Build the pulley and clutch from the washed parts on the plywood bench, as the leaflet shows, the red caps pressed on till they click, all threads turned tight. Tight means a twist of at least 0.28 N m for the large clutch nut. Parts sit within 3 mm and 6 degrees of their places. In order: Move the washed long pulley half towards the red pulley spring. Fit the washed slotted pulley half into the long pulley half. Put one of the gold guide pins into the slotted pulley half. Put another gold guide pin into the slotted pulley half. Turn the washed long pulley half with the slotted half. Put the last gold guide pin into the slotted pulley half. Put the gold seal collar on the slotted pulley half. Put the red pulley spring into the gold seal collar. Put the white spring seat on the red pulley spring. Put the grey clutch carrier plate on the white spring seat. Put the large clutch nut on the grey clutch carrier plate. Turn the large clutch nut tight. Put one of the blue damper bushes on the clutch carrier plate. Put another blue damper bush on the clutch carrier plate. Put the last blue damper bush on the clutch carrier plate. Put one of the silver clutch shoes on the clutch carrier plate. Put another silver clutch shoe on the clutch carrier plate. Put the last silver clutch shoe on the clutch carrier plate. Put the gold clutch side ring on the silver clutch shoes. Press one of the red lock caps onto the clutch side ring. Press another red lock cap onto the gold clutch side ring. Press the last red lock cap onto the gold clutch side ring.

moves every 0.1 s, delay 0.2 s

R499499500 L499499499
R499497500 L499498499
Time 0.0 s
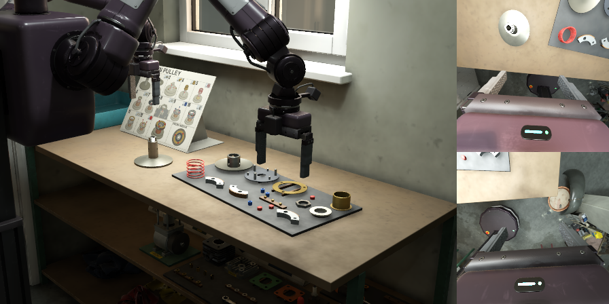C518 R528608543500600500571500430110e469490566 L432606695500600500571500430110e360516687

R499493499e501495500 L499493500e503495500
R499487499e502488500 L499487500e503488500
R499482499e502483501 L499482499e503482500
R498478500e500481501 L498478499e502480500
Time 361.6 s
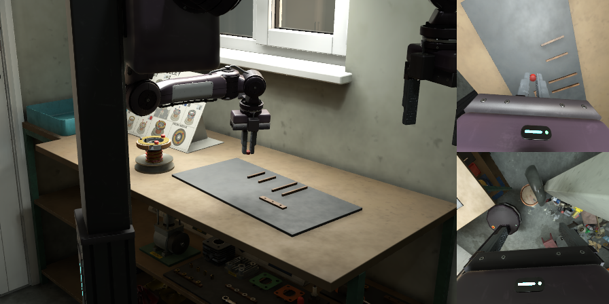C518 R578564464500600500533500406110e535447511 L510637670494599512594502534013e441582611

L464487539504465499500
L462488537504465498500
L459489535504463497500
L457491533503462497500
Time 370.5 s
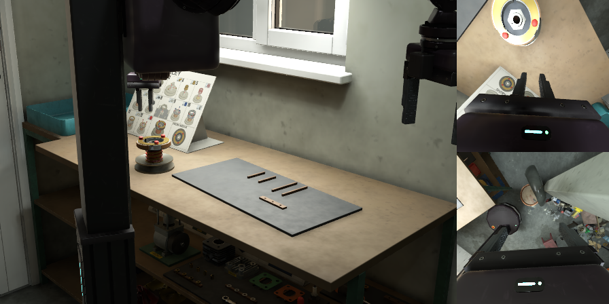C518 R578564465500600500533500406110e535447511 L426626742500600500400500508026e446569655

done
